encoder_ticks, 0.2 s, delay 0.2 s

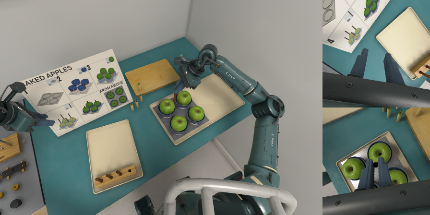R joints 101 46 -78 80 -66 89 -41, 532 -190 196, 8 48 -87, 99 -17 -1, 10. L joints 120 51 -98 66 -65 94 -37, 550 332 249, 21 -31 -93, -84 -55 0, 32. Torso joints 250. Base. Camera 161 54 774, 46 -21 -86, -39 -92 2
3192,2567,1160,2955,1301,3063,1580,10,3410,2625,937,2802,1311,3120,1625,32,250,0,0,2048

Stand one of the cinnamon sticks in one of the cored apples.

3188,2541,1156,2951,1293,3047,1597,7,3409,2625,937,2801,1311,3120,1624,32,250,0,0,2048
